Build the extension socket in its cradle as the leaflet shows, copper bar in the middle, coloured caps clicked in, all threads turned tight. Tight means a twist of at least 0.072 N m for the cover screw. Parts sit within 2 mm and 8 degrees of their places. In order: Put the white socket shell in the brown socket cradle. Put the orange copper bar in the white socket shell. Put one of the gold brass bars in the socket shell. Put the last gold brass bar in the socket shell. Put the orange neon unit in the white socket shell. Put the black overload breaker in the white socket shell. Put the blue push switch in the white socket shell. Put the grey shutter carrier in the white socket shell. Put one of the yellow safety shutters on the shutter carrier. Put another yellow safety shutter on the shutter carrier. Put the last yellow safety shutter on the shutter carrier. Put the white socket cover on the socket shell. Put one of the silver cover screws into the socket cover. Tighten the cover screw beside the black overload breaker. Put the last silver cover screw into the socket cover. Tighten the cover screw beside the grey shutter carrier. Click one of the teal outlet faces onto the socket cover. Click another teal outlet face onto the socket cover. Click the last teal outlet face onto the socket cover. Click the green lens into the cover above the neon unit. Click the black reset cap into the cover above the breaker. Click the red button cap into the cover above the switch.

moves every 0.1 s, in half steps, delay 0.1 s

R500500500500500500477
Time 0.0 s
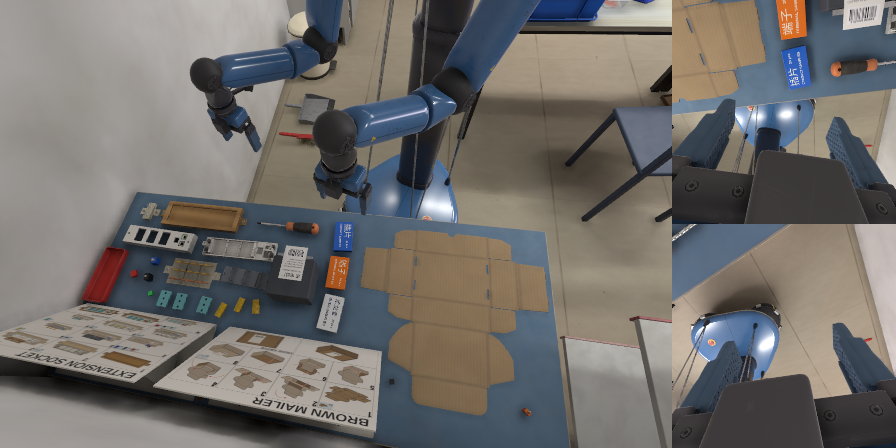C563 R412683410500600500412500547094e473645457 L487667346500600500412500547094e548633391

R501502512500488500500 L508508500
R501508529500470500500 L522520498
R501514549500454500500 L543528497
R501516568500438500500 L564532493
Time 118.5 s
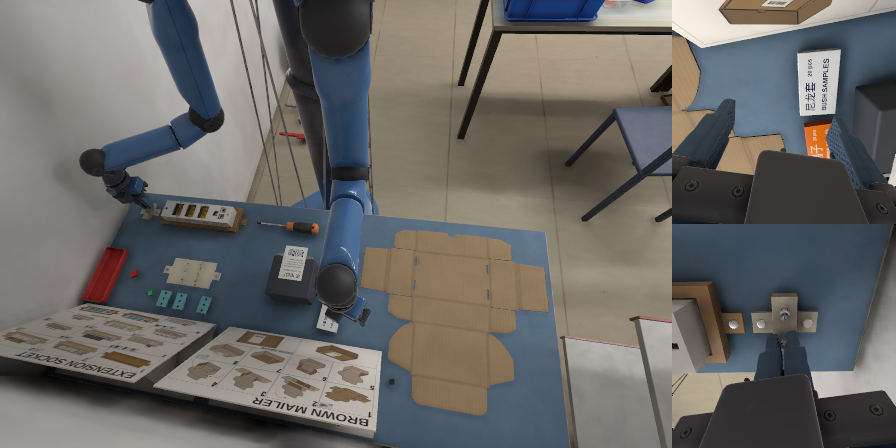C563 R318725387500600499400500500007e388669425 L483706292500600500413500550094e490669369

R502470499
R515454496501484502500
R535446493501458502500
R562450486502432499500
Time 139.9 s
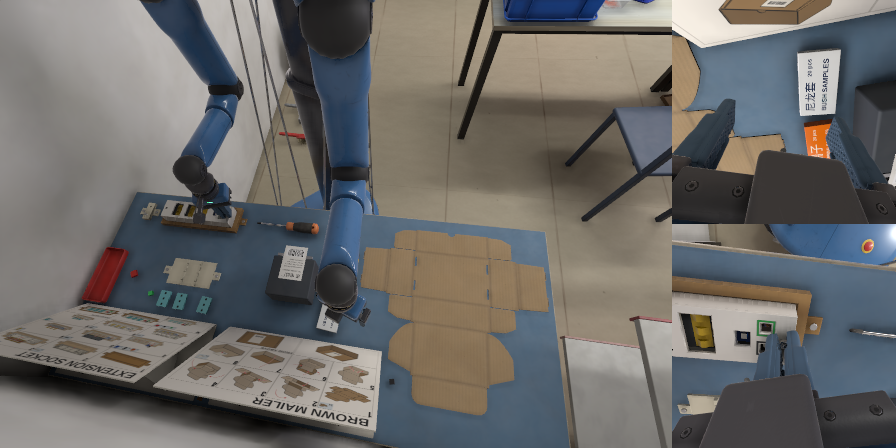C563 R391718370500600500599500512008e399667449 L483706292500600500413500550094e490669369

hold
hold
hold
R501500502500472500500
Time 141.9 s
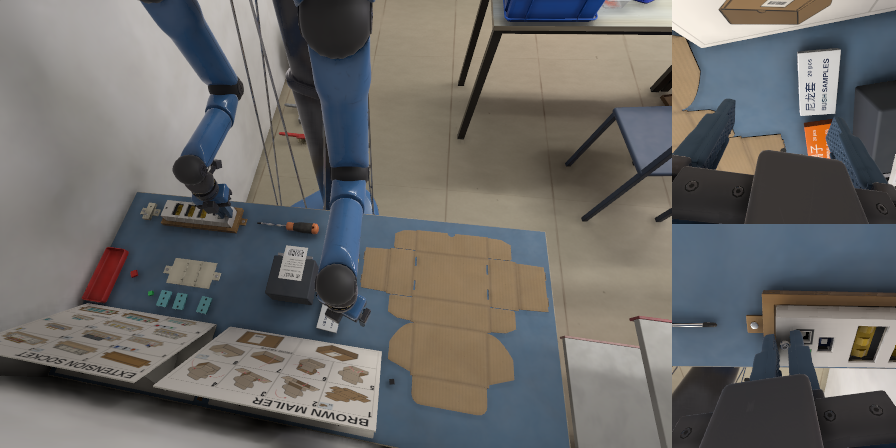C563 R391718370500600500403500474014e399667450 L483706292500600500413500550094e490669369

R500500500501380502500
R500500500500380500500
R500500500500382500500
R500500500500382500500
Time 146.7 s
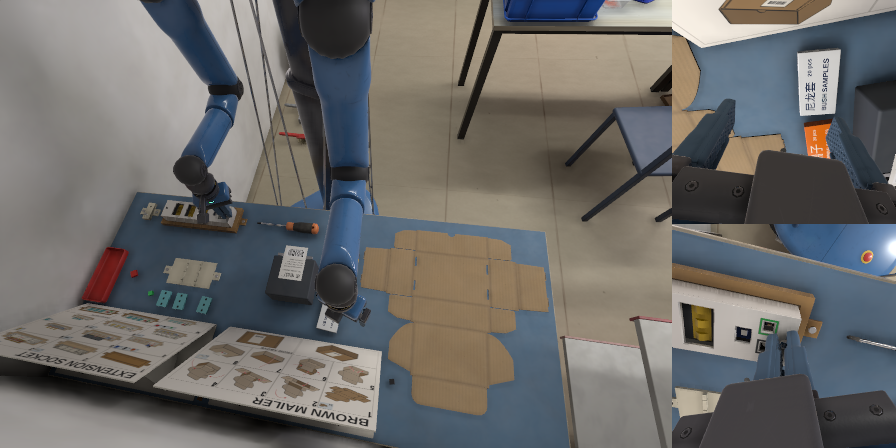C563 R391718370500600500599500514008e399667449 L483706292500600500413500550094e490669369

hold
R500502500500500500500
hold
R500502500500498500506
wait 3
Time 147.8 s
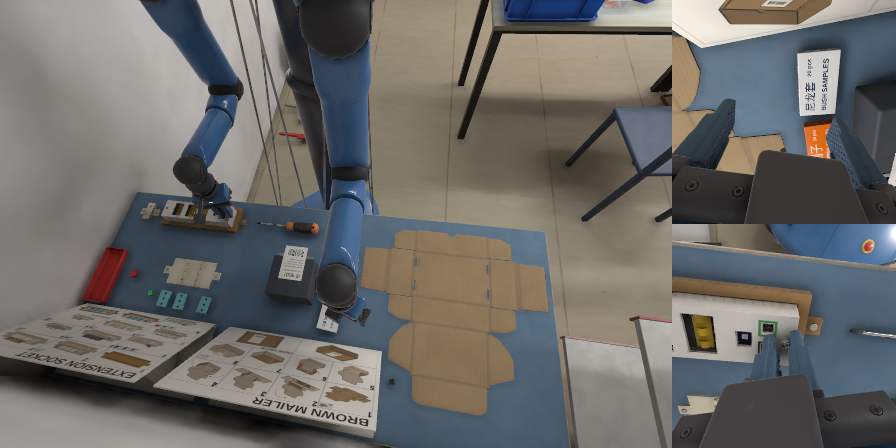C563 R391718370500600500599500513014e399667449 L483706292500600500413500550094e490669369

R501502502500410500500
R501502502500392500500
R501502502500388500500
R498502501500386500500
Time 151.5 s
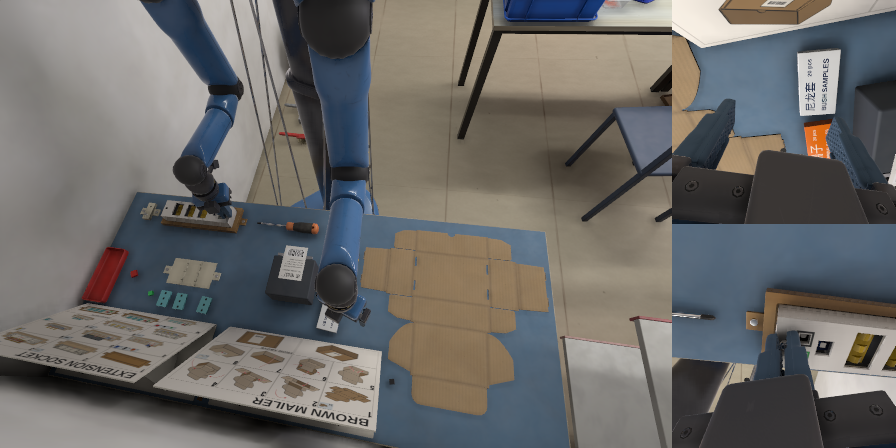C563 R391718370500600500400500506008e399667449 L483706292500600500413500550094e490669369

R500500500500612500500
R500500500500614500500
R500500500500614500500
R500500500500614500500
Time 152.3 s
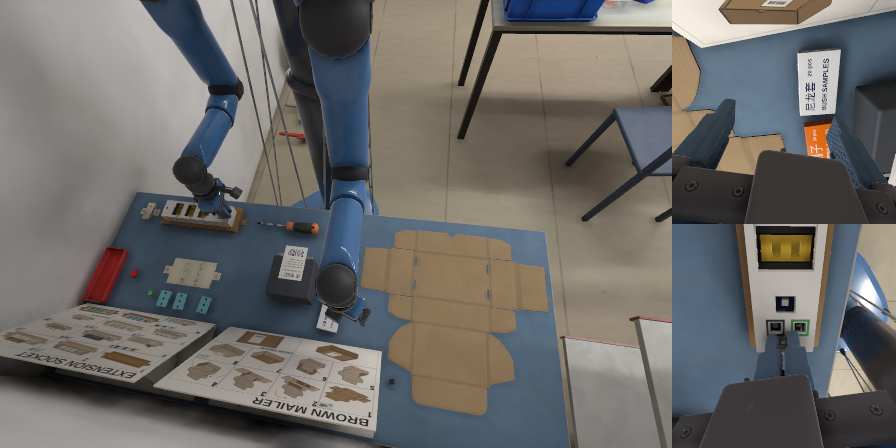C563 R391718370500600500520500598008e399667450 L483706292500600500413500550094e490669369

R502502499500612500500
R502502499500612500500
R500502500500612500500
R500500500500614500500
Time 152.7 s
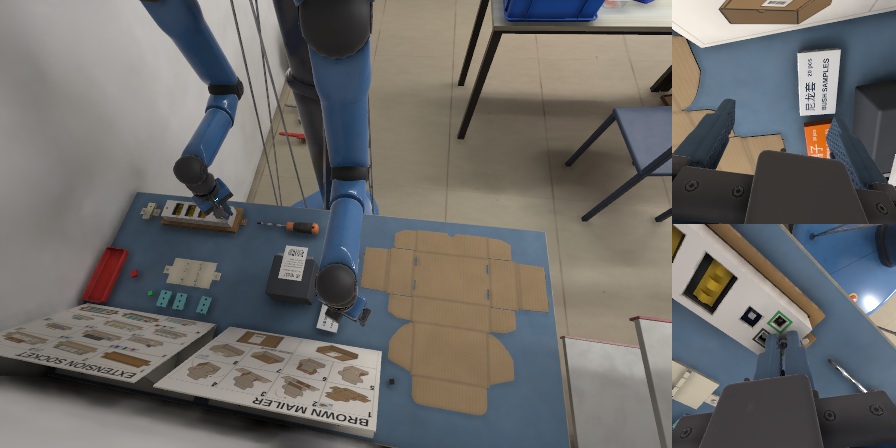C563 R391718370500600500586500550008e399667449 L483706292500600500413500550094e490669369

R500500500500588500500
R500500500500542500500
R500500500500512500500
hold
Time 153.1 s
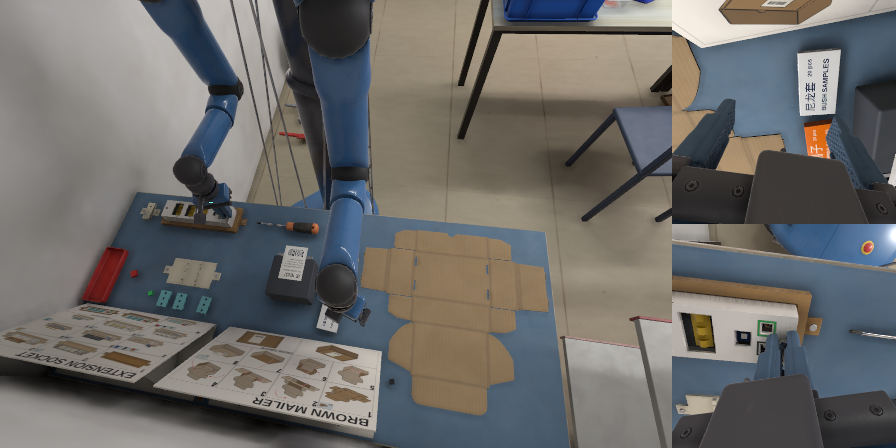C563 R391718370500600500599500512008e399667449 L483706292500600500413500550094e490669369

hold
R500500500500500500506
hold
hold
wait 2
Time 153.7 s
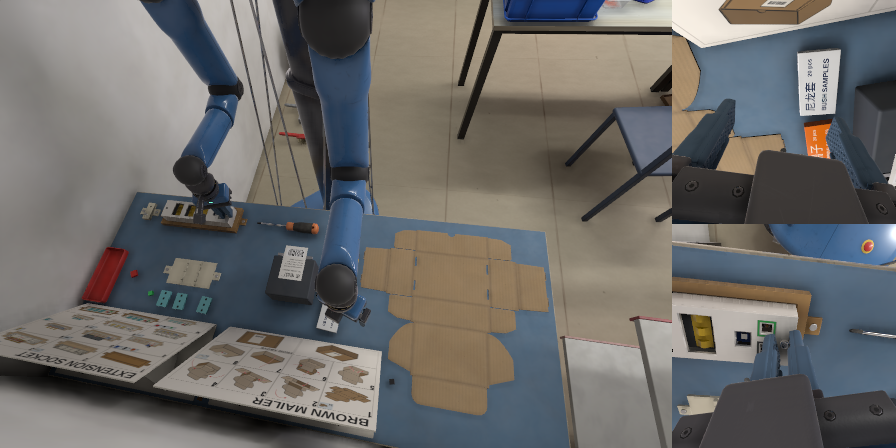C563 R391718370500600500599500512014e399667449 L483706292500600500413500550094e490669369

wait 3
R496484501500500500504
R488468503500496500500
R462464504500482500500
R436470507500464500500
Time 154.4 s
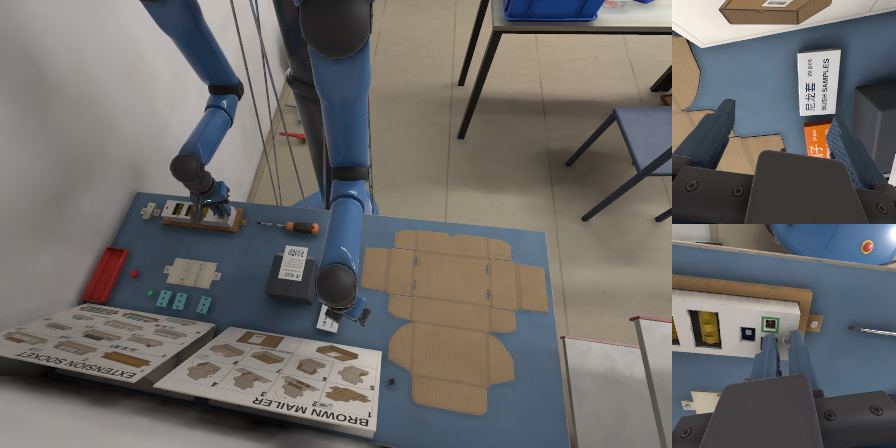C563 R389714371500600500599500515014e400667448 L483706292500600500413500550094e490669369

R414484510500446500500
R400494512500434500500
R392500514501428502500
R392500514501426502500
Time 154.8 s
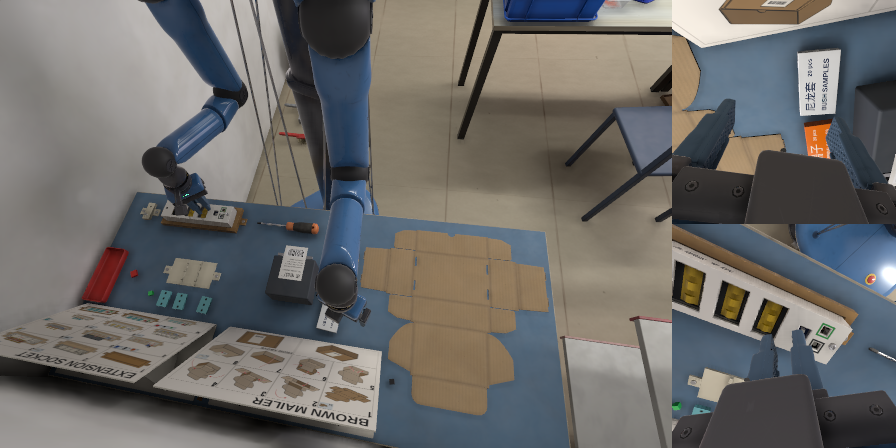C563 R370711373501600500584500554018e404668442 L483706292500600500413500550094e490669369

R392500514501426502500
R391500512501428502500
R391500512501428502500
R391500512501428502500
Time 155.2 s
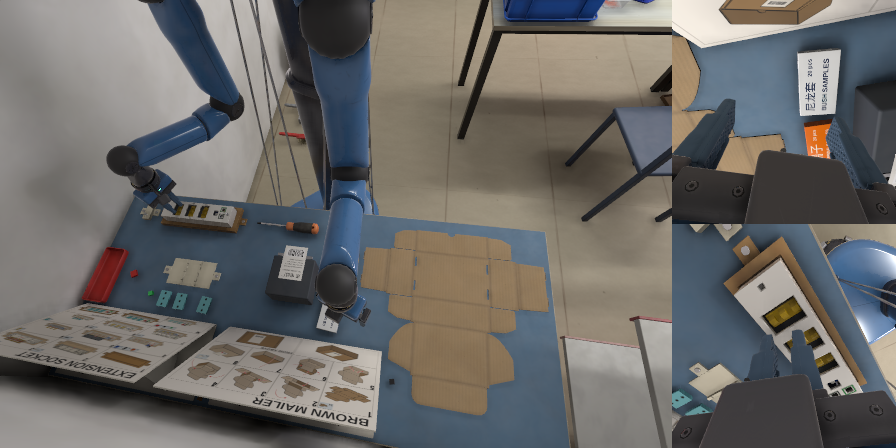C563 R346711375500600500543500590018e398669431 L483706292500600500413500550094e490669369

R392504514501426502500
R396510513501426502500
R414522510501428502500
R436532507501430502500
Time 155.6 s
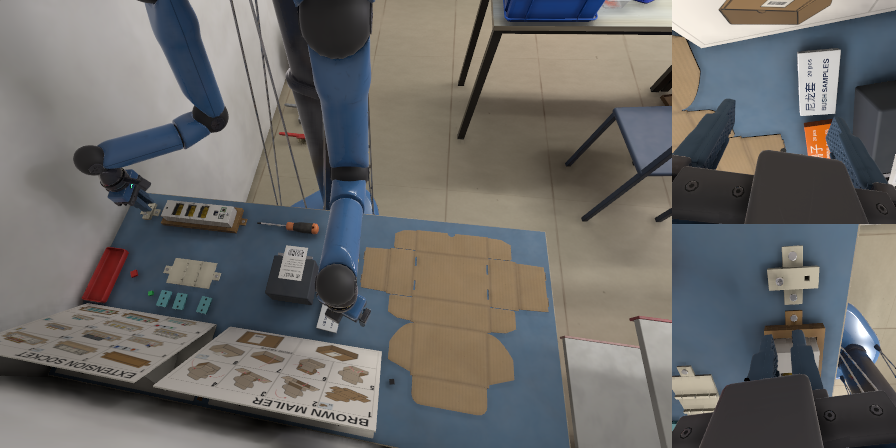C563 R324712378500600499490501599018e387668423 L483706292500600500413500550094e490669369

R464532503501440502500
R484526502501454502500
R494516502501474502500
hold
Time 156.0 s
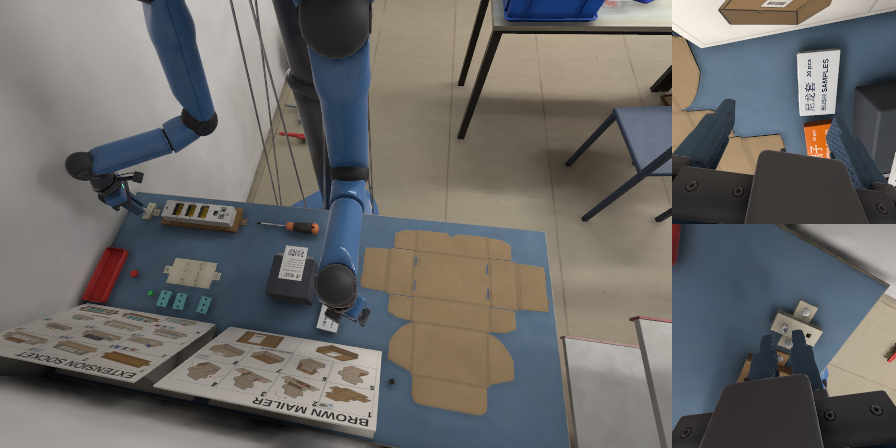C563 R316719379500600500451500587018e384668422 L483706292500600500413500550094e490669369

R500500500500498500500
hold
hold
R500504500500482500500
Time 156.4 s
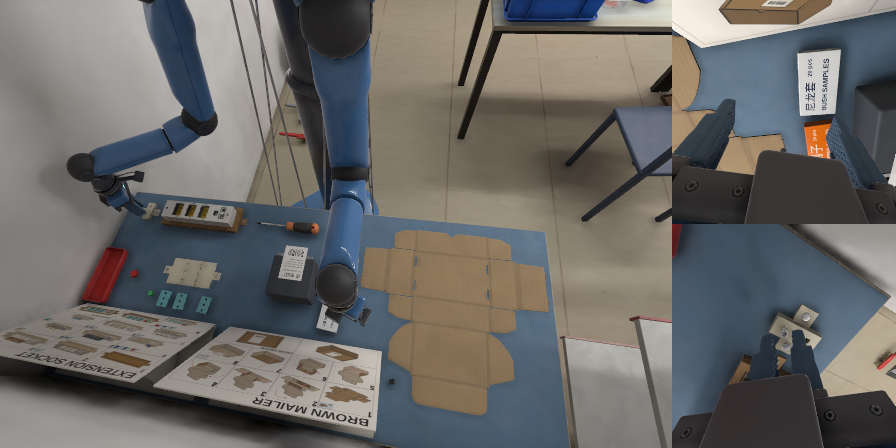C563 R316719379500600500450500586018e384668422 L483706292500600500413500550094e490669369

R500510500500462500500
R500518500500454500500
R500524500500456500500
R500522500500472500500
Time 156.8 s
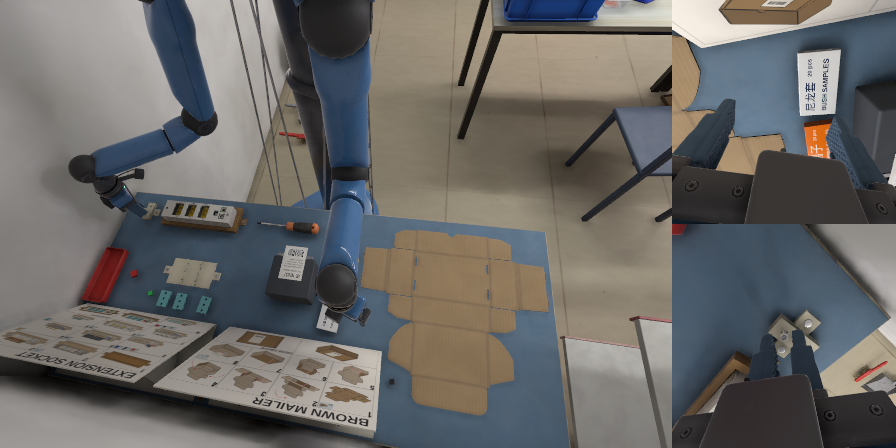C563 R316722379500600500428500570018e384668422 L483706292500600500413500550094e490669369

R500514500
hold
hold
R500500500
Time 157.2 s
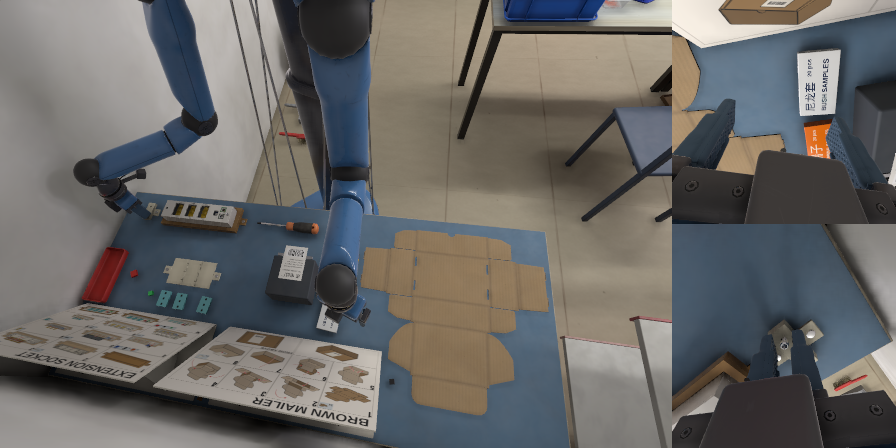C563 R316725379500600500423500564018e384668422 L483706292500600500413500550094e490669369

hold
R500500500500500500494
hold
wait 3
R500500500500500500496
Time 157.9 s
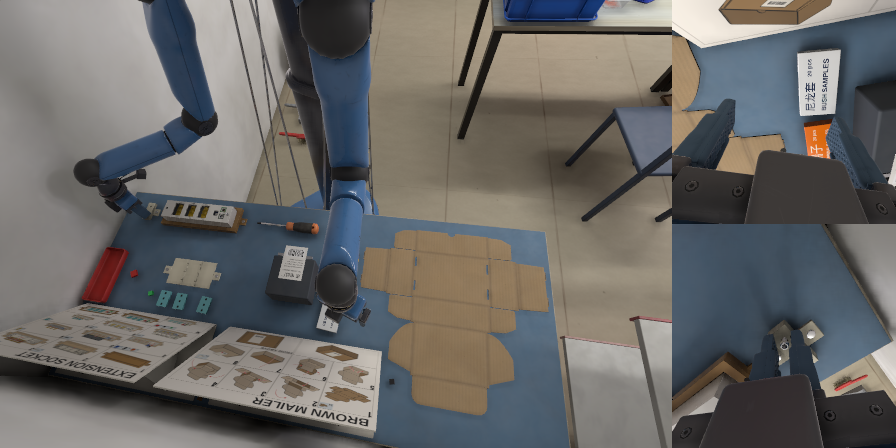C563 R316725379500600500423500564012e384668422 L483706292500600500413500550094e490669369

hold
R500500500500500500497
hold
hold
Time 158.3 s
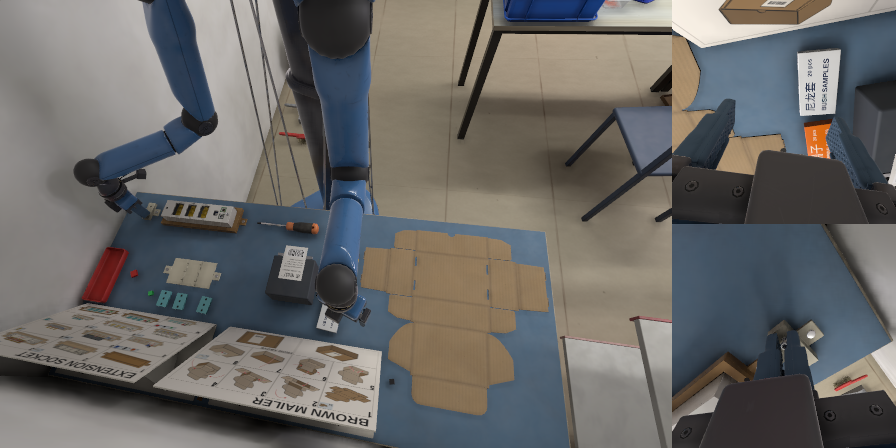C563 R316725379500600500423500564007e384668422 L483706292500600500413500550094e490669369

R500498500
R501484502
R502470501500496500500
R508464500500474500500
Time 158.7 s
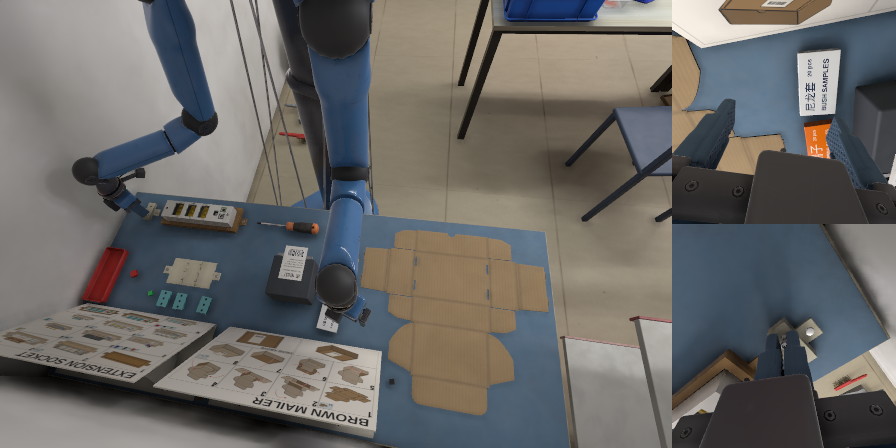C563 R316722379500600500422500563007e384668422 L483706292500600500413500550094e490669369

R515466500500450500500
R521470501500426500500
R527472501500408500500
R533476502500400500500
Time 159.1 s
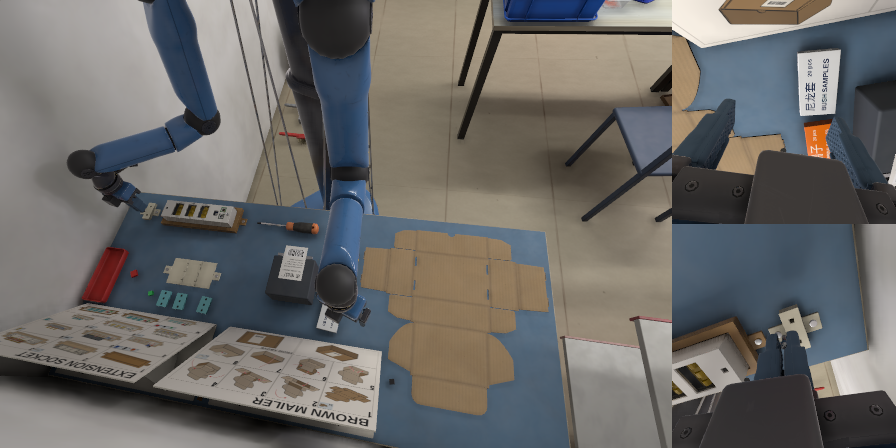C563 R321715379500600500401500515007e387668423 L483706292500600500413500550094e490669369

R535482501500398500500
R537486501500398500500
R537488501500400500500
R535492501502400499500
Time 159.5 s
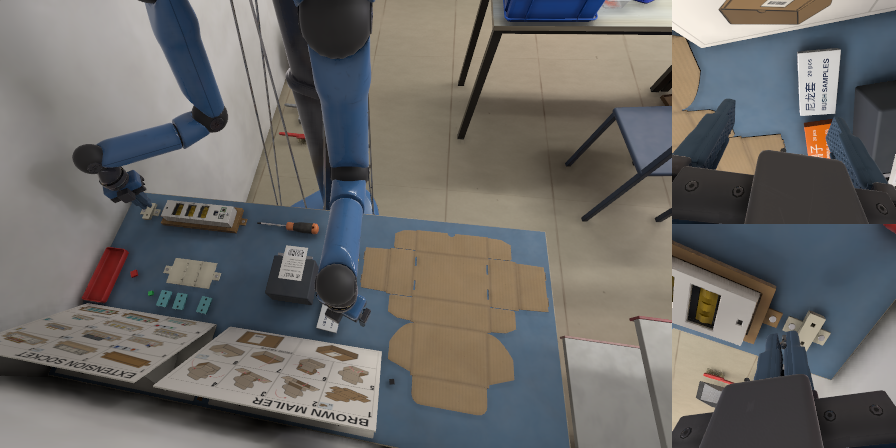C563 R329711379500600500418500442007e392669426 L483706292500600500413500550094e490669369

R533494500500400500500
R532498502500400500500
R527498501500398500500
R523500502500398500500
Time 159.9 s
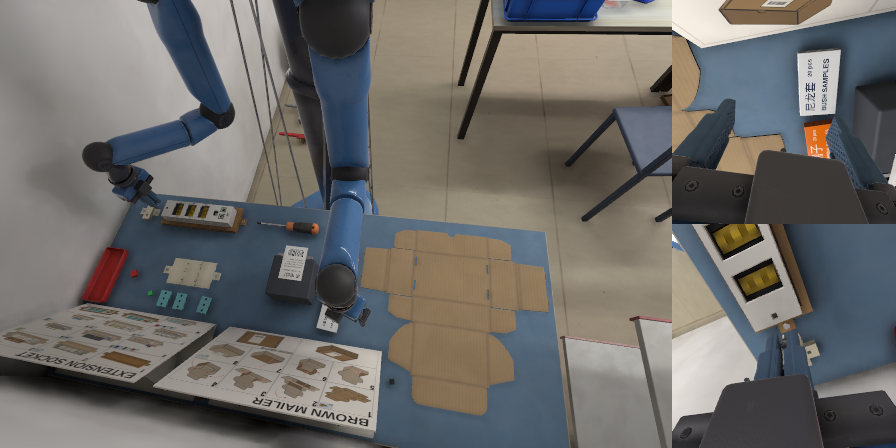C563 R336711380500600500481500402007e396669429 L483706292500600500413500550094e490669369

R521500501500402500500
R516504500500418500500
R510506499500436500500
R506504500500464500500
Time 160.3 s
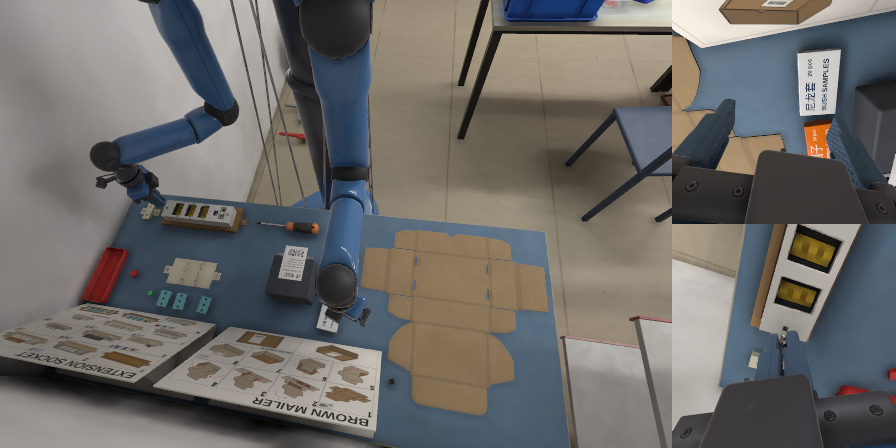C563 R339711380500600500542500409007e398669431 L483706292500600500413500550094e490669369

hold
hold
hold
R499510498500500500500
R499522498
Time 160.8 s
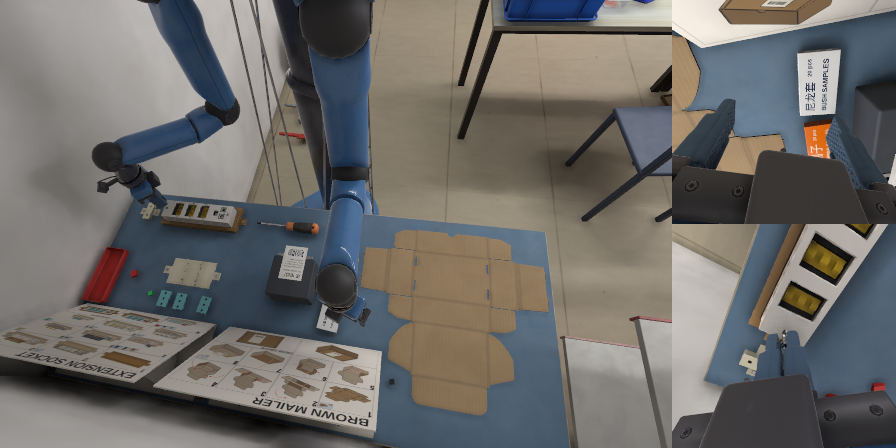C563 R340712380500600500547500412007e398669431 L483706292500600500413500550094e490669369

R500524500
R500520500
R500514500
R500510500
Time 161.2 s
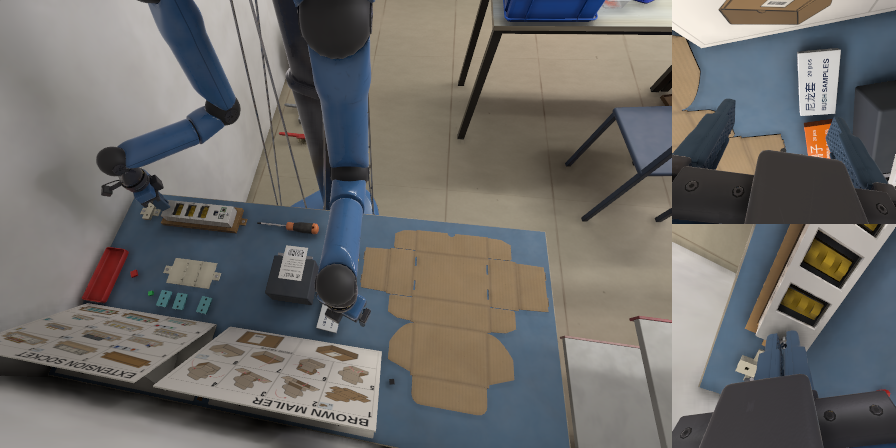C563 R339717379500600500547500412007e399669432 L483706292500600500413500550094e490669369

hold
hold
R500502500499548498500
R500502500499598498500
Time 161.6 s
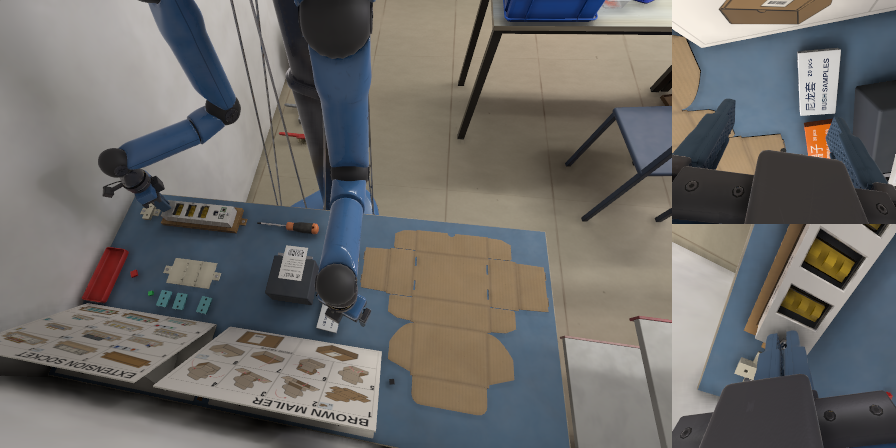C563 R339717379500600500543500410007e399669432 L483706292500600500413500550094e490669369

R500502500500618500500
R500502500500620500500
R500502500500620500500
R501502502500620500500
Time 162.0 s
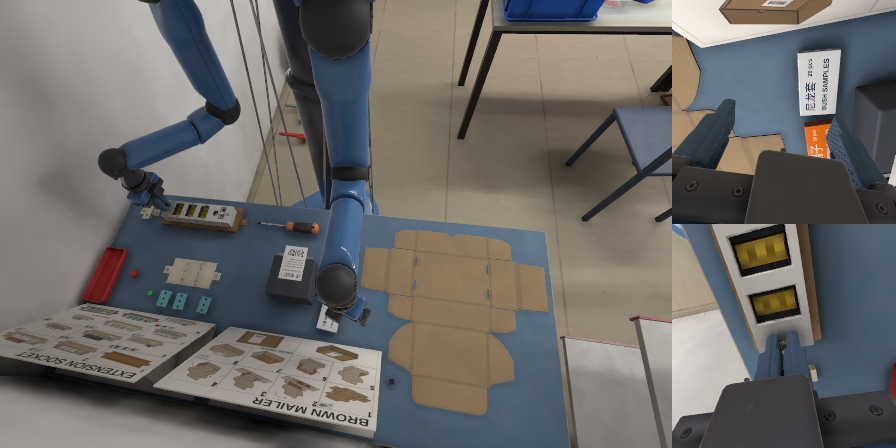C563 R339717379500600500459500409007e399669432 L483706292500600500413500550094e490669369

R501502502500620500500
R501502502499620498500
R501502502499620498500
R501502502500618500500
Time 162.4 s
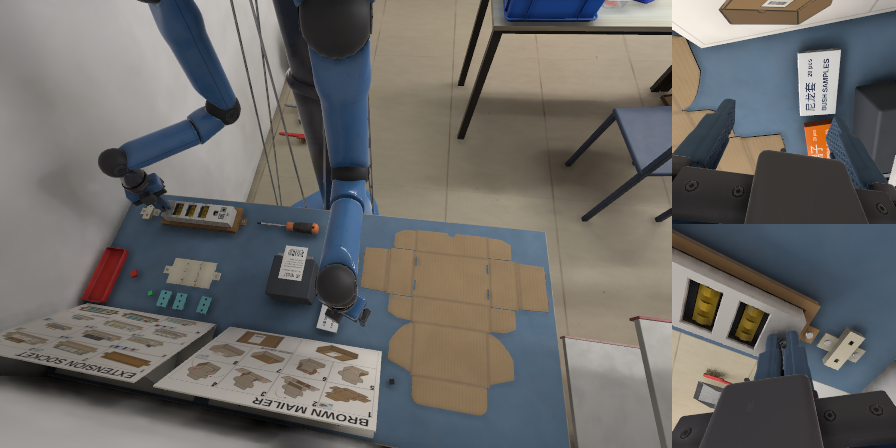C563 R339717379500600499403500475007e399669432 L483706292500600500413500550094e490669369

R502502501502620499500
R502502501499620498500
R502502501499620498500
R502502501499620498500
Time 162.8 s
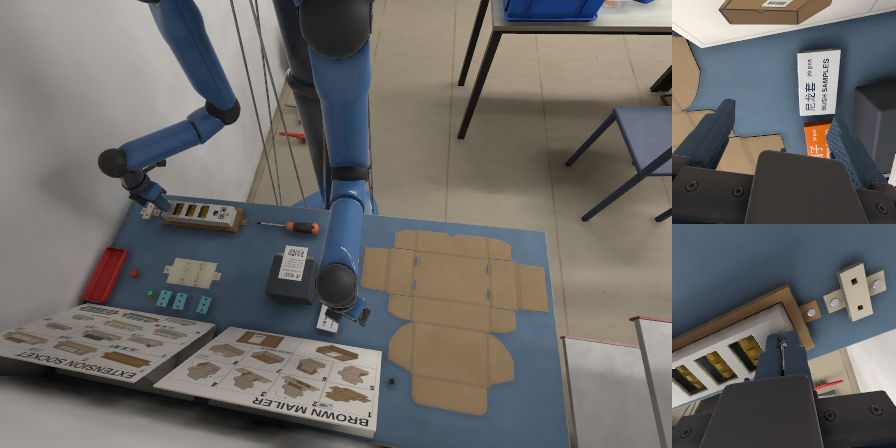C563 R339717379500600499420500560007e399669432 L483706292500600500413500550094e490669369

R502502501499620498500
R502502501499620498500
R502502501499620498500
R502502501499618498500
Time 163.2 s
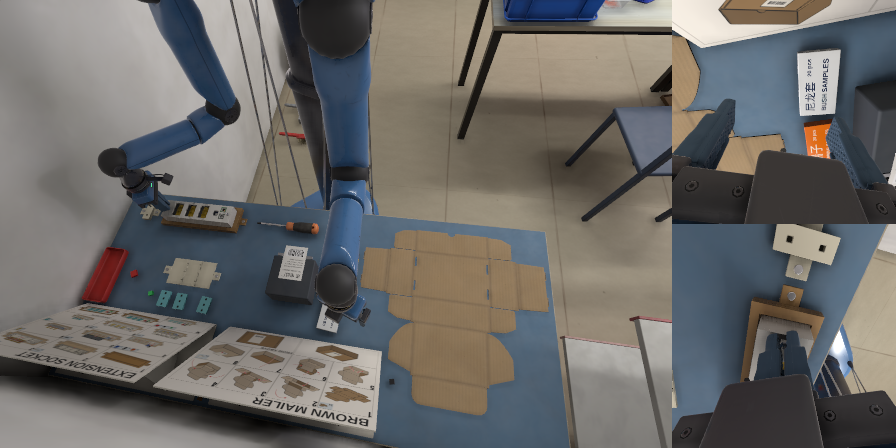C563 R339717379500600499497501600007e399669432 L483706292500600500413500550094e490669369

R502502499500618500500
R502502499500620500500
R502502499499620498500
R502502499499620498500
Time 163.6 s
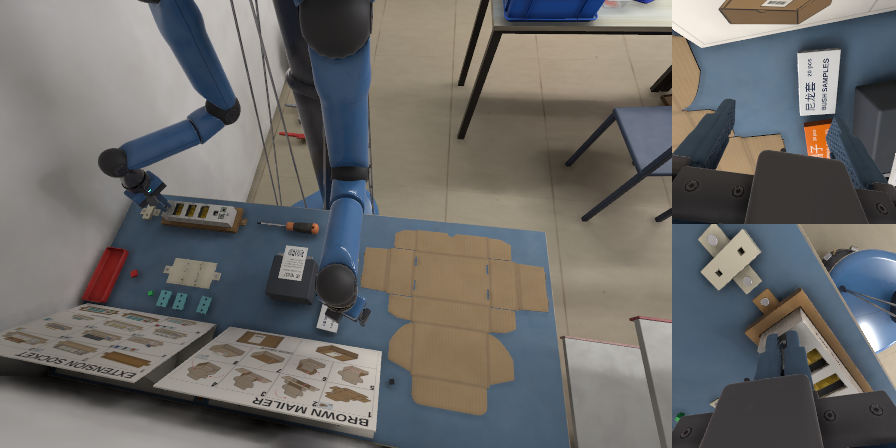C563 R339717379499600500576501565007e399669432 L483706292500600500413500550094e490669369

R502502499499620498500
R502502499500620500500
R502502499500620500500
R502502499500610500500
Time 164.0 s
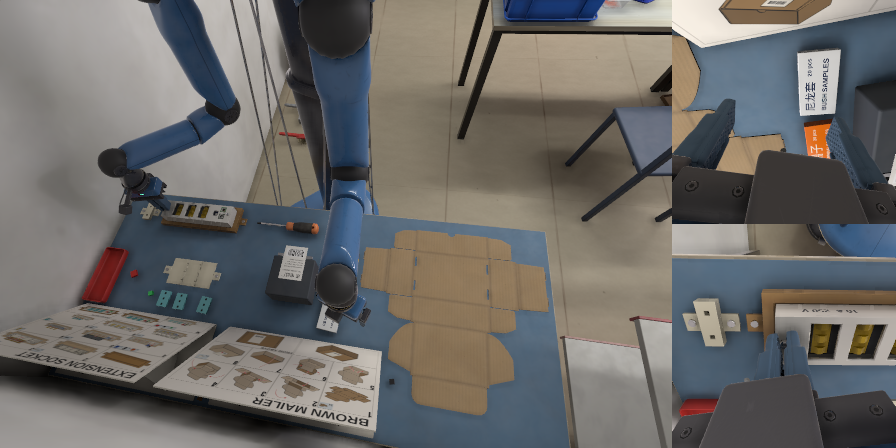C563 R339717379500600500598500481007e399669432 L483706292500600500413500550094e490669369

R502502499499570498500
hold
R502502499500504500500
hold
